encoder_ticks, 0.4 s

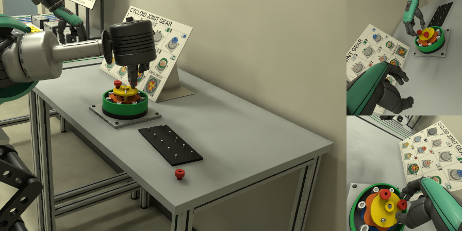R joints 114 39 -108 101 99 -43 2, 518 -21 963, 0 -1 -100, 52 85 -1, 33, tips 15 23 125, 24 71 126, 6 71 125, -10 40 66, -22 39 60. L joints 122 88 -103 124 101 -62 -7, 431 262 1022, 0 0 -100, -74 67 0, 36, tips 15 -21 125, 24 -72 126, 6 -72 125, -10 -40 66, -21 -39 59. Torso joints 236. Base. Camera -217 -1182 1469, 56 71 -41, 80 -59 7
3340,2486,817,3200,3173,1557,2073,33,15,23,125,24,71,126,6,71,125,-10,40,66,-22,39,60,3434,3053,878,3461,3197,1344,1973,36,15,-21,125,24,-72,126,6,-72,125,-10,-40,66,-21,-39,59,236,0,0,2048

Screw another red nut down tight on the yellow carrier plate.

3202,2394,975,2941,3473,1276,1357,33,15,23,125,24,71,126,6,71,125,-10,40,66,-21,39,60,3437,3054,880,3461,3200,1341,1973,36,15,-22,124,24,-72,126,6,-72,125,-10,-40,66,-21,-39,59,234,0,0,2048
